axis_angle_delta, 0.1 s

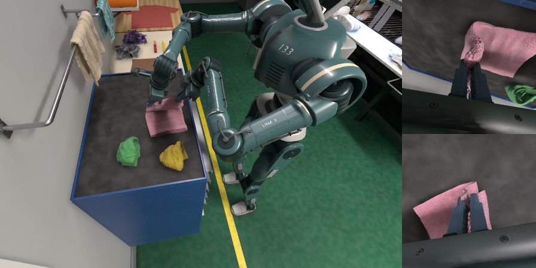R 562 -62 1053, 36 -20 -91, -9 -98 18, 6. L 444 -68 1055, 56 -20 -81, 11 98 -17, 7. Base. Camera 496 580 1639, -15 -60 -79, -98 19 4

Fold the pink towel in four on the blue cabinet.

right position: 0.0 1.2 -0.4; rotation: -0.93 0.00 -0.37 2.7; gripper: 0.4
left position: 0.0 1.2 -0.4; rotation: -0.80 0.00 -0.60 2.5; gripper: 0.6
